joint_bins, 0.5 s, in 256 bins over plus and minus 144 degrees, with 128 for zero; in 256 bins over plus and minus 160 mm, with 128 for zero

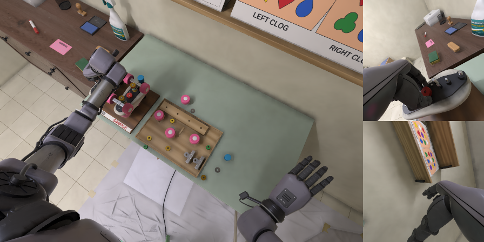R joints -26 0 136 123 21 -151, 444 -255 299, 75 -49 -44, 58 16 80, 96, tips 15 -12 123, 26 105 124, 5 106 125, -16 106 122, -40 102 103. L joints 11 33 76 -4 -90 91, 424 623 142, 1 0 -100, 14 -99 0, 22, tips 15 -25 125, 22 -61 126, 5 -61 126, -11 -40 66, -27 -37 60. Torso joints 602. Base. Head 33 69. Camera 207 31 869, 30 20 -93, 54 -84 0

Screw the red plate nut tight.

128 128 128 128 128 128 255 128 128 128 128 128 128 128 128 128 128 128 128 128 128 128 112 139 139 143 152 103 8 129 111 124 128 131 126 128 136 125 128 127 124 128 128 125 128 128 128 128 128 128
